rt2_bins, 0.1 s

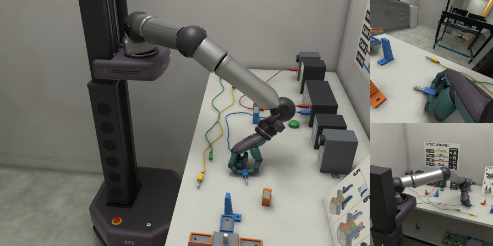R 493 -440 -1, 4 -39 -92, -100 -10 0, 3, tips 18 33 107, 19 58 108, 6 44 71, -10 40 63, -21 40 56. Base. Camera 478 -1340 718, -16 85 -51, 99 17 -3

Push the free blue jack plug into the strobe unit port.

0 128 128 129 128 128 128 254 128 128 128 128 128 128 128 128 127 128 128 127 127 128 127 128 128 128
